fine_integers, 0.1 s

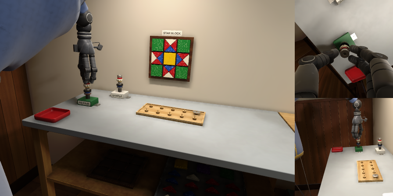R 622 336 127, -1 0 -100, -23 -97 0, 25, tips 0 -25 177, 15 23 178, -15 23 178. Camera 105 -457 331, 74 60 -31, 64 -77 3
62245,33602,12676,-31209,3587,225,2532,0,-2470,17680,1517,2313,17830,-1517,2312,17771

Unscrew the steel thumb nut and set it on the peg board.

62366,33500,12662,-29606,10663,193,2561,0,-2435,17669,1517,2326,17839,-1517,2370,17849
